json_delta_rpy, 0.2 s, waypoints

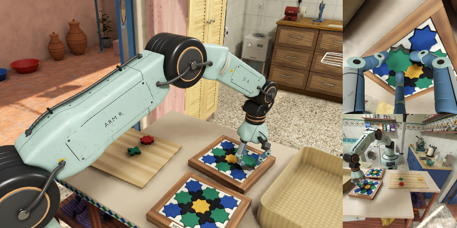R 567 -294 57, 1 1 -100, -8 100 1, 44, tips 0 -31 147, 26 14 146, -26 14 146. Base. Camera -229 -378 641, 80 37 -48, 42 -91 0

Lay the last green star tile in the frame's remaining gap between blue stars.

{"arm": {"position": {"x": -0.6, "y": 0.7, "z": -1.1}, "rotation": {"roll": -0.1, "pitch": -0.1, "yaw": -0.1}, "grip": 0.21, "thumb": {"thumb_x": 0.0, "thumb_y": 6.4, "thumb_z": -2.2}, "index": {"index_x": -4.1, "index_y": -4.6, "index_z": -1.8}, "middle": {"middle_x": 4.1, "middle_y": -4.6, "middle_z": -1.8}}, "base": {"forward": -0.1, "left": -0.2, "turn_left": 0.0}}
